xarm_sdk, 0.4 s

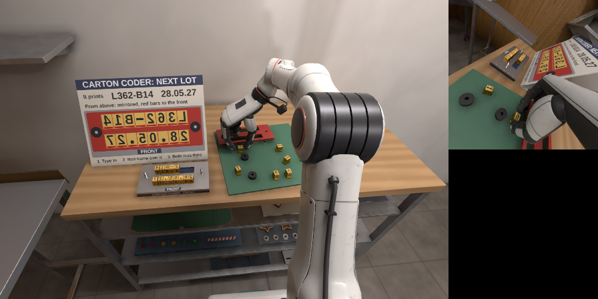R 637 62 39, 0 -4 -100, -1 100 -4, 17, tips 29 33 177, 29 81 178, 9 62 105, -14 57 94, -31 56 87. Base. Camera 25 151 593, 73 -5 -68, -7 -100 0
arm.set_servo_cartesian([637.1, 62.3, 39.2, -177.9, -0.3, -179.2])
arm.set_gripper_position(107)
arm.move_thumb(29.4, 33.0, 176.8)
arm.move_index(29.3, 80.7, 178.0)
arm.move_middle(8.6, 61.9, 105.4)
arm.move_ring(-13.8, 56.9, 93.9)
arm.move_little(-31.0, 55.7, 87.3)
base.move(0.0, 0.0, 0.0)

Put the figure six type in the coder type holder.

arm.set_servo_cartesian([637.0, 62.4, 39.3, -177.9, -0.3, -179.2])
arm.set_gripper_position(0)
arm.move_thumb(28.7, 42.9, 177.0)
arm.move_index(29.5, 68.2, 173.4)
arm.move_middle(8.5, 61.2, 105.7)
arm.move_ring(-13.8, 56.9, 93.8)
arm.move_little(-31.2, 55.4, 87.0)
base.move(-0.1, 0.0, 0.0)
